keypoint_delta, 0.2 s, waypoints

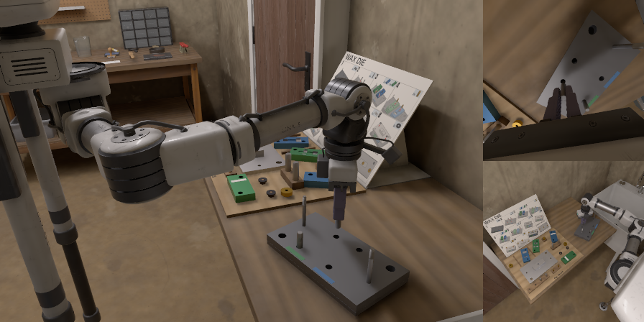R 168 429 652, 0 100 0, -20 0 -98, 11. Base. Camera 519, -2 43 90, 100 5 0

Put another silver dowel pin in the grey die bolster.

R498509501501500490505500511 B500500500
